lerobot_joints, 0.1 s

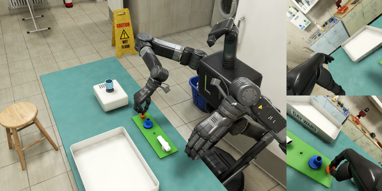R joints 114 45 -98 129 -116 81 -94, 451 -126 63, 0 0 -100, 100 2 0, 2, tips 15 36 124, 24 49 125, 7 56 125, -10 40 63, -21 39 56. L joints 131 63 -75 94 89 -101 31, 468 355 316, 0 0 -100, -100 0 0, 96, tips 15 12 123, 21 -106 124, 4 -106 125, -13 -107 122, -28 -104 102. Torso joints 199. Base. Camera 881 755 966, -34 -70 -63, -89 45 -1
{"right_j1.pos": 114.4, "right_j2.pos": 45.1, "right_j3.pos": -98.3, "right_j4.pos": 128.7, "right_j5.pos": -115.8, "right_j6.pos": 81.0, "right_j7.pos": -94.2, "right_grip.pos": 2, "right_thumb_x.pos": 15.1, "right_thumb_y.pos": 35.9, "right_thumb_z.pos": 123.8, "right_index_x.pos": 23.7, "right_index_y.pos": 49.4, "right_index_z.pos": 125.2, "right_middle_x.pos": 6.7, "right_middle_y.pos": 56.2, "right_middle_z.pos": 125.1, "right_ring_x.pos": -9.8, "right_ring_y.pos": 40.3, "right_ring_z.pos": 62.6, "right_little_x.pos": -20.9, "right_little_y.pos": 39.4, "right_little_z.pos": 56.3, "left_j1.pos": 130.6, "left_j2.pos": 62.9, "left_j3.pos": -75.0, "left_j4.pos": 94.5, "left_j5.pos": 88.9, "left_j6.pos": -101.4, "left_j7.pos": 31.3, "left_grip.pos": 100, "left_thumb_x.pos": 15.1, "left_thumb_y.pos": 12.0, "left_thumb_z.pos": 123.1, "left_index_x.pos": 21.1, "left_index_y.pos": -105.7, "left_index_z.pos": 124.2, "left_middle_x.pos": 4.0, "left_middle_y.pos": -106.2, "left_middle_z.pos": 125.3, "left_ring_x.pos": -12.5, "left_ring_y.pos": -106.9, "left_ring_z.pos": 121.5, "left_little_x.pos": -28.1, "left_little_y.pos": -104.4, "left_little_z.pos": 102.2, "t1.pos": 199.3, "forward.pos": 0.0, "left.pos": 0.0, "turn_left.pos": 0.0}

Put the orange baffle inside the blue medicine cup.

{"right_j1.pos": 115.7, "right_j2.pos": 45.4, "right_j3.pos": -97.2, "right_j4.pos": 128.3, "right_j5.pos": -113.6, "right_j6.pos": 81.6, "right_j7.pos": -95.4, "right_grip.pos": 0, "right_thumb_x.pos": 15.8, "right_thumb_y.pos": 46.1, "right_thumb_z.pos": 120.5, "right_index_x.pos": 22.3, "right_index_y.pos": 45.2, "right_index_z.pos": 123.5, "right_middle_x.pos": 6.2, "right_middle_y.pos": 51.0, "right_middle_z.pos": 122.7, "right_ring_x.pos": -9.8, "right_ring_y.pos": 40.3, "right_ring_z.pos": 59.8, "right_little_x.pos": -20.5, "right_little_y.pos": 39.8, "right_little_z.pos": 54.1, "left_j1.pos": 130.7, "left_j2.pos": 62.9, "left_j3.pos": -74.9, "left_j4.pos": 94.5, "left_j5.pos": 88.9, "left_j6.pos": -101.4, "left_j7.pos": 31.3, "left_grip.pos": 100, "left_thumb_x.pos": 15.1, "left_thumb_y.pos": 12.0, "left_thumb_z.pos": 123.1, "left_index_x.pos": 21.1, "left_index_y.pos": -105.7, "left_index_z.pos": 124.2, "left_middle_x.pos": 4.0, "left_middle_y.pos": -106.2, "left_middle_z.pos": 125.3, "left_ring_x.pos": -12.5, "left_ring_y.pos": -106.9, "left_ring_z.pos": 121.5, "left_little_x.pos": -28.1, "left_little_y.pos": -104.4, "left_little_z.pos": 102.2, "t1.pos": 199.3, "forward.pos": -0.1, "left.pos": 0.0, "turn_left.pos": 0.0}
